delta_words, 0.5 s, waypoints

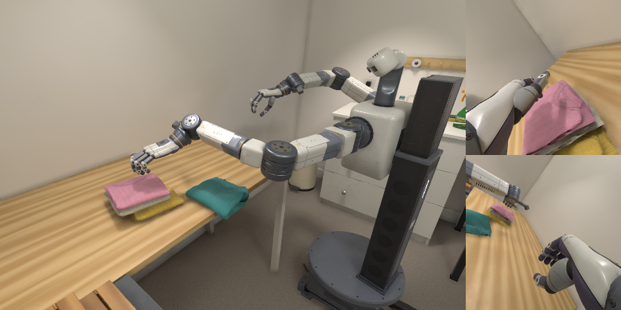R 120 328 1179, -46 88 -14, -84 -48 -27, 27, tips 15 26 124, 21 67 125, 4 68 126, -12 68 122, -27 70 109. L -285 434 779, -32 93 -19, 78 37 50, 0, tips 65 -95 80, 23 -81 105, 5 -84 111, -13 -78 106, -32 -69 91. Base. Camera 1315, 0 42 91, 100 -1 0

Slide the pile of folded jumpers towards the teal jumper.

R right 0 close 1t500500500i500500500m500500500r500500500l500499500 L left 86 down 22 near 70 tipaway 3 cw 6 tipleft 1t500500500i500500500m500500500r500500500l500500500 B500500500
